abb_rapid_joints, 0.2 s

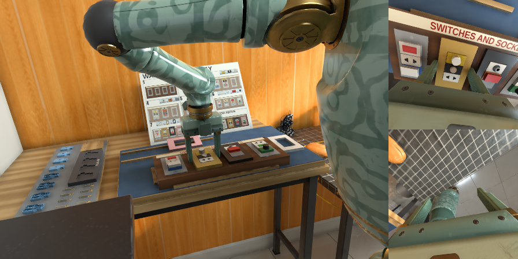R joints 74 47 -81 100 109 -105 85, 465 -242 113, 0 0 -100, 0 -100 0, 110. L joints 52 95 -82 126 91 -71 76, 269 434 65, 1 0 -100, 34 -94 0, 71. Torso joints 401. Base. Camera -437 348 408, 93 14 -34, 12 -99 -8
T_ROB_R: MoveAbsJ [74.2,47.4,-80.9,100.4,108.7,-104.9,85.4], vmax, fine, tool0;
T_ROB_R: g_MoveTo 110.0;
T_ROB_L: MoveAbsJ [51.7,94.9,-81.6,125.5,90.6,-71.2,75.9], vmax, fine, tool0;
T_ROB_L: g_MoveTo 70.6;
Set_torso [400.8];
Set_base [0.0,0.0,0.0];

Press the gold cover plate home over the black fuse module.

T_ROB_R: MoveAbsJ [74.2,47.3,-80.9,100.4,108.6,-104.9,85.4], vmax, fine, tool0;
T_ROB_L: MoveAbsJ [51.7,94.8,-81.6,125.4,90.6,-71.2,75.9], vmax, fine, tool0;
T_ROB_L: g_MoveTo 80.7;
Set_base [-0.1,0.1,0.0];
